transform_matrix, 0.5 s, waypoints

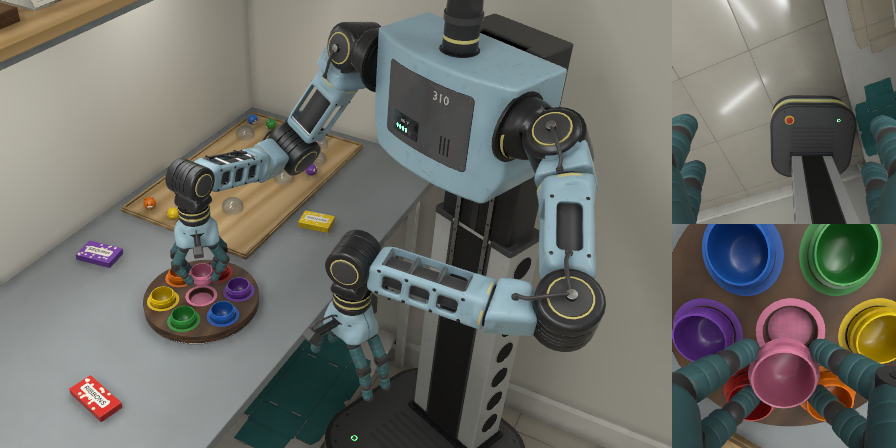R 444 -266 74, -1 0 -100, 89 -46 -1, 32, tips 19 -24 130, 19 25 131, -19 24 130, -19 -25 130. L 411 151 135, 0 0 -100, 0 -100 0, 112, tips 19 66 131, 19 -66 131, -19 -66 131, -19 66 131. Base. Camera 986 787 1051, -52 -61 -59, -77 64 2
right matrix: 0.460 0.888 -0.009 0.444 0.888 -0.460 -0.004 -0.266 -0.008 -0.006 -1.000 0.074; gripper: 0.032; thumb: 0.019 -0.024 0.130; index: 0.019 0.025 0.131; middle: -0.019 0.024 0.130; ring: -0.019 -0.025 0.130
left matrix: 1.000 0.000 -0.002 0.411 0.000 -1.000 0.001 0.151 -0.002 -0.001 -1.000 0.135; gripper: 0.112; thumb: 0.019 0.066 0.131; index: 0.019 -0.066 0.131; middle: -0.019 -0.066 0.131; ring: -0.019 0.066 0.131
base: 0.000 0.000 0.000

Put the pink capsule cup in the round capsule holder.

right matrix: 0.464 0.886 -0.001 0.457 0.886 -0.464 -0.002 -0.257 -0.002 0.000 -1.000 0.074; gripper: 0.018; thumb: 0.018 -0.022 0.130; index: 0.020 0.021 0.130; middle: -0.018 0.021 0.131; ring: -0.018 -0.021 0.131
left matrix: 1.000 0.000 -0.002 0.411 0.000 -1.000 0.000 0.150 -0.002 0.000 -1.000 0.135
base: 0.000 0.000 0.001
